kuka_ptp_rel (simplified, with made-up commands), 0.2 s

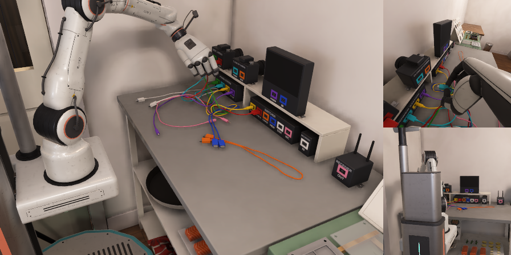R joints -34 21 91 -73 88 122, 673 185 1004, 48 2 -88, 4 -100 0, 0, tips 24 52 154, 26 81 157, 9 64 89, -14 61 79, -31 60 72. Torso joints 436. Base. Camera 55 -946 1504, 36 78 -51, 91 -42 -1

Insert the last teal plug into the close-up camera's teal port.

PTP_REL {A1 1.04, A2 5.07, A3 -5.74, A4 -2.37, A5 2.19, A6 2.95}
